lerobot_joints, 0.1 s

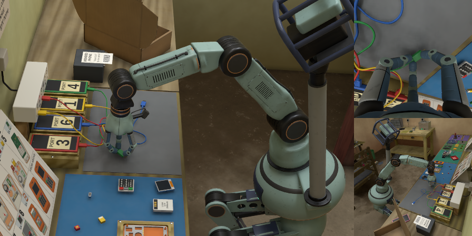R joints -16 23 69 -4 73 -72, 569 146 27, 2 0 -100, 3 100 0, 16, tips 0 -11 145, 24 13 146, -9 5 146. Torso joints 20. Base. Camera 556 1529 1227, -9 -79 -61, -99 5 9
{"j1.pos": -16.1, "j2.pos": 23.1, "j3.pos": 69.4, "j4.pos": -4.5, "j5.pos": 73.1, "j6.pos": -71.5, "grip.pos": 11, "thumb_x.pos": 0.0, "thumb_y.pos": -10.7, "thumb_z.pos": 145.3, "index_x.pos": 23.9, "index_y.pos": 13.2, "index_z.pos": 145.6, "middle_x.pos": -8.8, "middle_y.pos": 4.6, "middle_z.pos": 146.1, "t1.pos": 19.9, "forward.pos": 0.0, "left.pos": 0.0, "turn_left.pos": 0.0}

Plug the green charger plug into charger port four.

{"j1.pos": -15.3, "j2.pos": 23.3, "j3.pos": 64.6, "j4.pos": -4.4, "j5.pos": 77.4, "j6.pos": -66.2, "grip.pos": 1, "thumb_x.pos": 0.0, "thumb_y.pos": -4.5, "thumb_z.pos": 142.0, "index_x.pos": 14.3, "index_y.pos": 7.9, "index_z.pos": 142.3, "middle_x.pos": 1.0, "middle_y.pos": -0.6, "middle_z.pos": 140.8, "t1.pos": 19.9, "forward.pos": 0.2, "left.pos": 0.0, "turn_left.pos": 0.0}
